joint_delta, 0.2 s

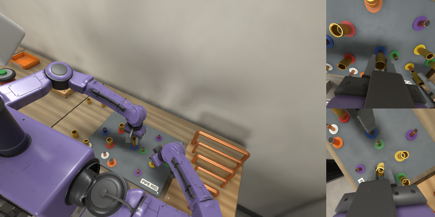R joints 104 94 52 133 -80 -58 -13, 371 -261 932, 18 40 -90, 90 -43 0, 21. L joints 94 -7 69 79 -58 -83 108, 416 -128 933, 0 0 -100, 0 -100 0, 29. Torso joints 828. Base. Camera -39 -369 1741, 66 18 -73, 40 -91 14

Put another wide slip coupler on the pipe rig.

R492489488490485524492479 L490496491493491511495471 B500500500
